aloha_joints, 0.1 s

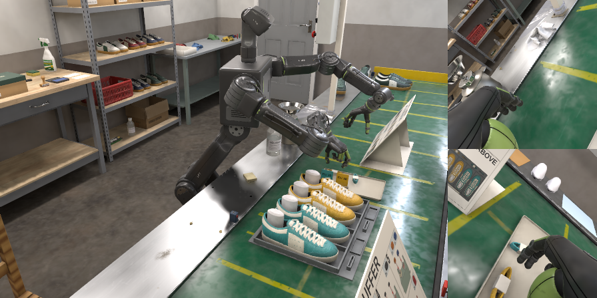R joints 62 8 -94 100 26 -97 104, 424 47 68, -1 1 -100, 98 -19 -1, 53, tips 15 13 124, 24 81 125, 6 81 125, -10 40 66, -22 39 60. L joints 96 23 -126 56 107 -102 165, 517 307 142, -3 -2 -100, 76 -65 0, 94, tips 15 7 124, 21 -101 126, 4 -101 125, -13 -102 121, -28 -99 105. Torso joints 427. Base. Camera 356 -1493 837, -26 87 -43, 96 28 -1
[1.667, 0.410, -2.202, 0.978, 1.871, -1.782, 2.887, 0.98, 0.015, 0.007, 0.124, 0.021, -0.101, 0.126, 0.004, -0.101, 0.125, -0.013, -0.102, 0.121, -0.028, -0.099, 0.105, 1.083, 0.138, -1.639, 1.751, 0.449, -1.688, 1.816, 0.56, 0.015, 0.013, 0.124, 0.024, 0.081, 0.125, 0.006, 0.081, 0.125, -0.010, 0.040, 0.066, -0.022, 0.039, 0.060, 0.427, 0.000, 0.000, 0.000]

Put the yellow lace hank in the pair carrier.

[1.667, 0.410, -2.202, 0.978, 1.871, -1.782, 2.887, 0.98, 0.015, 0.007, 0.124, 0.020, -0.101, 0.125, 0.004, -0.102, 0.125, -0.013, -0.101, 0.122, -0.028, -0.099, 0.105, 1.083, 0.139, -1.639, 1.752, 0.449, -1.687, 1.815, 0.82, 0.015, -0.001, 0.124, 0.024, 0.095, 0.125, 0.006, 0.095, 0.125, -0.010, 0.040, 0.066, -0.021, 0.039, 0.059, 0.427, 0.000, 0.000, 0.000]
